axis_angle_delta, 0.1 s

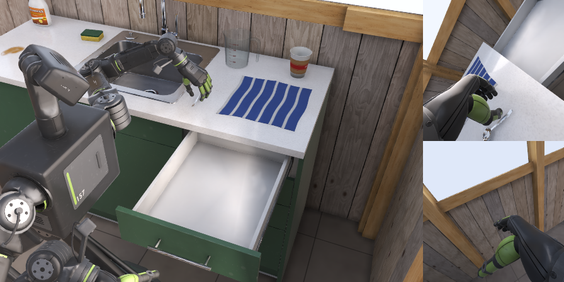R 469 -269 1099, 58 62 -54, 76 -65 7, 96, tips 15 -12 123, 21 106 124, 4 106 125, -13 107 122, -28 104 102. L 162 579 970, 1 24 -97, -99 15 3, 30, tips 15 -24 124, 21 -69 126, 4 -69 125, -12 -70 122, -28 -72 109. Camera 708 -634 1832, -29 72 -63, 93 38 1

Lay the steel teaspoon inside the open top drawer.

right position: 0.0 0.0 0.0; rotation: 0.01 0.97 -0.23 0.1
left position: -1.5 3.6 -1.6; rotation: -0.02 -0.17 0.99 7.1; thumb: 0.0 0.0 0.0; index: 0.1 0.0 0.0; middle: 0.0 0.1 0.0; ring: 0.0 0.0 0.0; little: 0.0 -0.1 0.0
